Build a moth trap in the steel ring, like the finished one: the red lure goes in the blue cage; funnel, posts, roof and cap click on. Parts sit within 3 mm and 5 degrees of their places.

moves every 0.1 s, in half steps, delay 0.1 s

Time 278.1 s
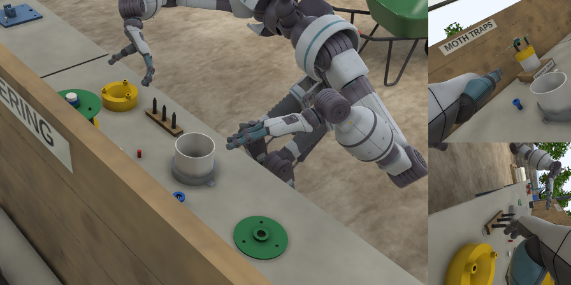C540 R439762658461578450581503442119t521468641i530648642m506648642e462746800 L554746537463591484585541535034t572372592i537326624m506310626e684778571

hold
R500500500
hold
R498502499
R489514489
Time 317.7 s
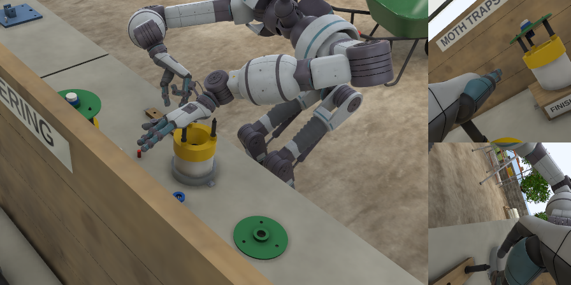C540 R486759615494581442595487473015t521533653i523583655m509555593e453754755 L485754543470588464556547568034t572372592i537325623m506310626e619672552

L502526499
L499534498
L499544496
L498550494
L498558494
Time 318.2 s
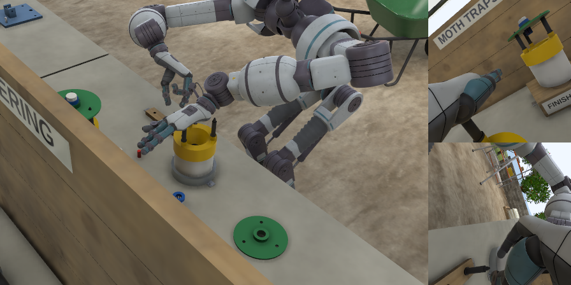C540 R486759615494581442595487473015t521533653i523583655m509555593e453754755 L486755544471590467558544569034t572372592i537325623m506310626e619673552

L498558492
L497554490
L497534490
L497506490490496507500
R495504495 L497472490
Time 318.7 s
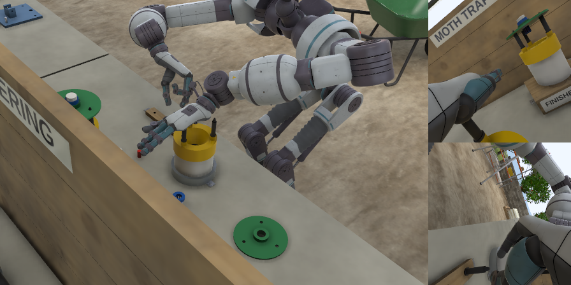C540 R486759615494581442595487473015t521533653i523583655m509555593e453754755 L486756544473591468559542569034t572372592i537325623m506310626e619672553

L498442494
L502446501
L503472503
L502498499
hold
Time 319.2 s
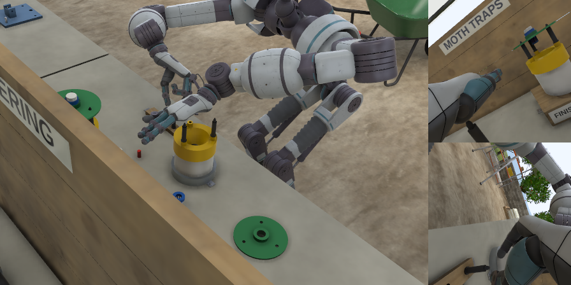C540 R486759615494581442595487473015t521533653i523583655m509555593e453754755 L486747544470588464556547568034t572372592i537325623m506310626e622670554

hold
hold
R500514494
R498532484
R495544483
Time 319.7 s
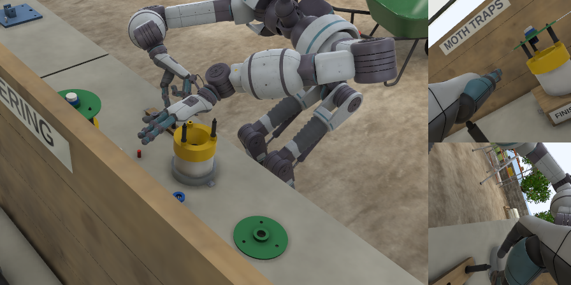C540 R486761614494581442595487473015t521533653i523583655m509555593e453754754 L486747543470588464556547568034t572372592i537325623m506310626e622670554

R496544487t500501501i500498500
R498544494t500504500i500495500
R499540498e506516507
R500526500t500505500i501495500
R500508500i501495500
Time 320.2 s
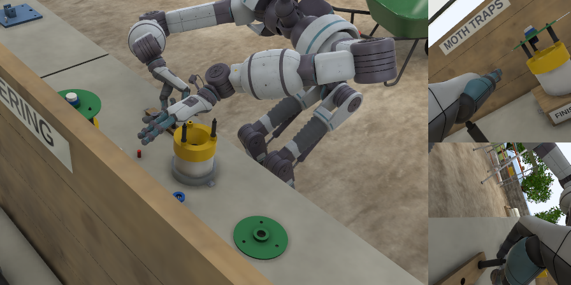C540 R485772612495581442595487473009t521537653i523578655m509555593e455760754 L486747543470588464556547568034t572372592i537325623m506310626e622670554

Rt500503500i501495500
Rt500504500i500495500
Rt500504500i500495500
Rt500504500i500495500
Rt500501499i500498499 L504496499
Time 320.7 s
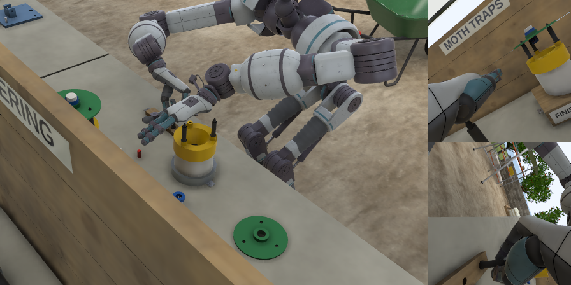C540 R485772612494581442595487473001t521542654i524572656m509555593e455760754 L486747543470588464556547568034t572372592i537325623m506310626e622670554

Rt501505498i501494498m500500498 L516482500
Rt501509497i502490496m500499496 L534466501502500499500
Rt501512497i502489496 L556454501
R500496500m500500496 L575454500503498497500
R500482500m500500496 L587462499
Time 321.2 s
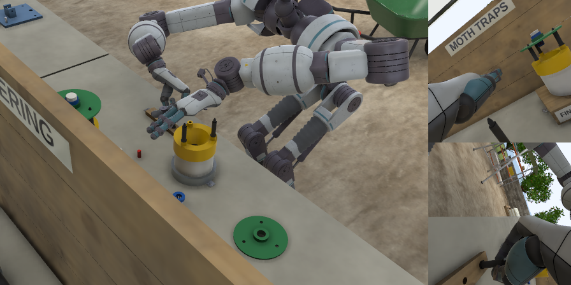C540 R485772612495581442595487473000t521543653i525570654m509554589e455760754 L496739543471589465556546569034t572372592i537325623m506310626e636670554

R500468500i502489497m500500496 L593474499503498497500
R502456499i502489496m500500496 L598486500505498496500
R501446498t502512496m500500496 L598490500505498495500
R504428491m500500496e488458478 L596492500503496495500
R505412482m500500496e487448468 L587490501503496495500e590588504
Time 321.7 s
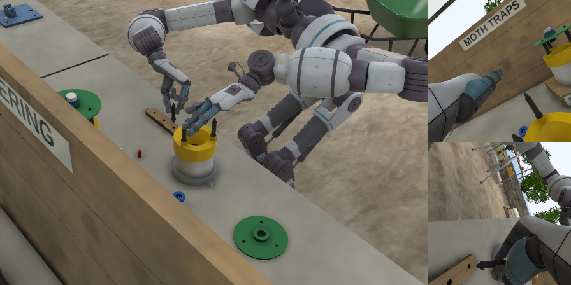C540 R485762611494581442595487473000t521543653i525570654m509554583e453757752 L519734544473590467556543571034t572372592i537325623m506310626e658681554

R511404472e489444453 L572490499503498497500e571588503
R516408460t502511497m500501498e492446442 L551492498
R522416446e497448428 L527496499
R526428435e501452421
R529440424e507456413
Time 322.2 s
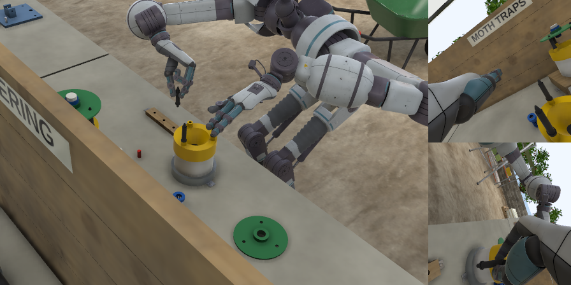C540 R490737600495582442595487473000t521543653i525570654m509555579e451740735 L532732544474591468556541572034t572372592i537325623m506310626e674702554

R533454416e513462411
R538470411e517470412
R538484413e519478420
R530500427
R519504449 L500500500
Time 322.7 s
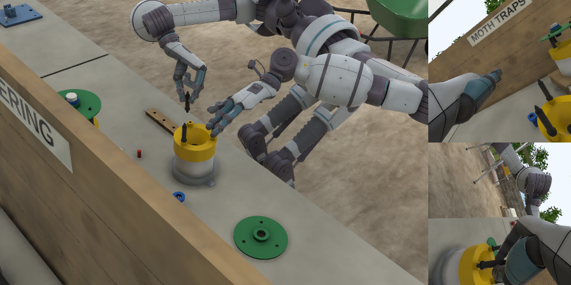C540 R498729580495582443595487473000t521543653i525570654m509555579e454733716 L532732544475591468556541572034t572372592i537325623m506310626e674701554

R510504475
hold
Rt503511497m500501500
hold
R499504498
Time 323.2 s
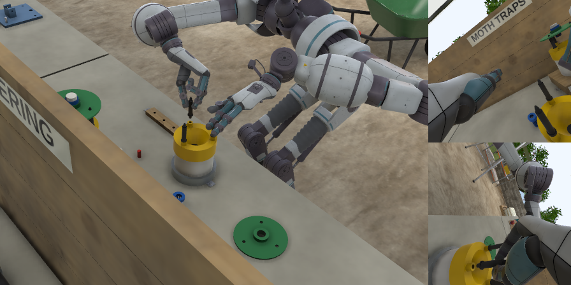C540 R500730575494581442595487473000t521543653i525570654m509556579e456733710 L532732544475591468556541572034t572372592i537325623m506310626e674701554

R501512496502500501500
R502520493503500503500
R501522496
R501518498
R500510500
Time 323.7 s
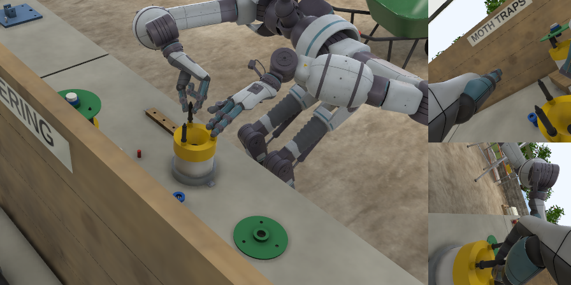C540 R500734574493582443595489472000t522543653i525570654m509556579e457735709 L532732544475591468556541572034t572372592i537325623m506310626e674701554

hold
R500500500502500499500
hold
hold
R500504500
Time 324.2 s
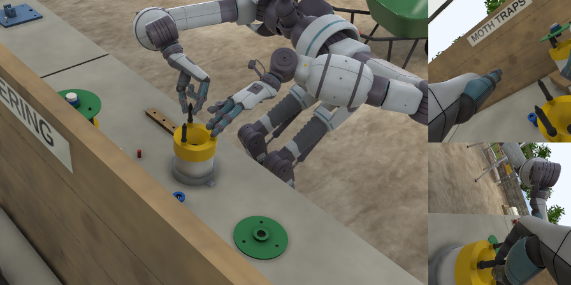C540 R500735574493582444595489472000t522543653i525570654m509556579e457735709 L532732544475591468556541572034t572372592i537325623m506310626e674701554

R500508500t503509498i501492498
R500510500502500501500t501503499i500497499
R500508500t500499500i500500499
R501506498i500500499
Rt500499500i500501500e499494502
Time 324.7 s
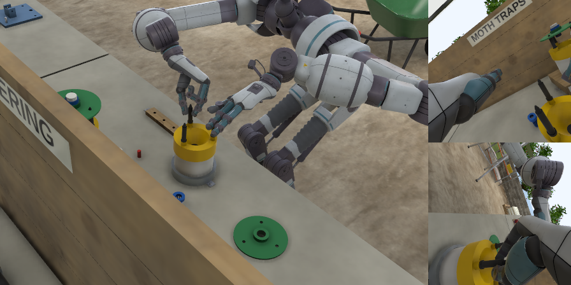C540 R500736574493583445596490472002t521542653i525572654m509556579e457735709 L532732544475591468556541572034t572372592i537325623m506310626e674701554

R500502500t500499500
Rt500498500i500502500
Rt500495500i499506500m500499502
Rt500494500i499508500m500501505
Rt500496500m500500506
